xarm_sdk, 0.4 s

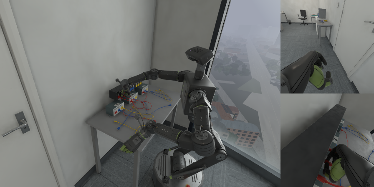R 647 -232 882, 34 3 -94, -34 -93 -15, 0, tips 18 35 106, 19 55 108, 6 45 63, -10 43 56, -22 42 51. L 477 427 912, 60 -22 -77, -34 -94 0, 12, tips 17 -28 106, 18 -66 108, 7 -44 74, -10 -41 66, -21 -39 60. Base. Camera 310 1043 1609, 11 -88 -46, -99 -15 5
right.set_servo_cartesian([646.9, -232.4, 882.2, -170.7, -17.9, -22.8])
right.set_gripper_position(0)
right.move_thumb(17.8, 35.4, 106.1)
right.move_index(18.6, 55.2, 108.4)
right.move_middle(6.3, 44.6, 62.8)
right.move_ring(-10.0, 43.4, 56.2)
right.move_little(-22.0, 42.0, 51.0)
left.set_servo_cartesian([476.8, 427.3, 911.8, 179.9, -40.0, -19.8])
left.set_gripper_position(104)
left.move_thumb(17.3, -28.1, 106.5)
left.move_index(17.5, -65.9, 107.6)
left.move_middle(6.6, -43.8, 73.7)
left.move_ring(-9.6, -40.5, 65.8)
left.move_little(-21.5, -38.6, 59.6)
base.move(0.0, 0.0, 0.0)

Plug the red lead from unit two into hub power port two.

right.set_servo_cartesian([637.9, -229.3, 881.0, -170.4, -18.0, -23.0])
right.set_gripper_position(2)
right.move_thumb(21.0, 55.2, 94.1)
right.move_index(23.8, 35.2, 93.4)
right.move_middle(6.3, 44.6, 62.9)
right.move_ring(-10.3, 42.8, 55.7)
right.move_little(-21.2, 41.9, 50.3)
left.set_servo_cartesian([477.4, 427.1, 911.5, 179.8, -39.9, -19.7])
left.move_thumb(17.3, -27.9, 106.5)
left.move_index(17.5, -66.0, 107.5)
left.move_middle(6.6, -43.8, 73.8)
left.move_ring(-9.7, -40.2, 65.3)
left.move_little(-21.3, -38.6, 59.6)
base.move(0.0, -0.3, 0.0)
